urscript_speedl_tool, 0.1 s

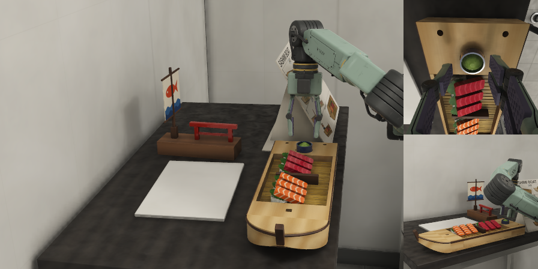R 239 542 1497, -4 99 -16, 97 0 -23, 52. Base. Camera 652, -2 34 94, 100 5 0

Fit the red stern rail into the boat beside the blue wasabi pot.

speedl(in_tool([0.006, -0.144, -0.120, 0.11, 0.53, -0.70]), a=5)
rq_move(145)
set_base([0.000, 0.000, 0.00])
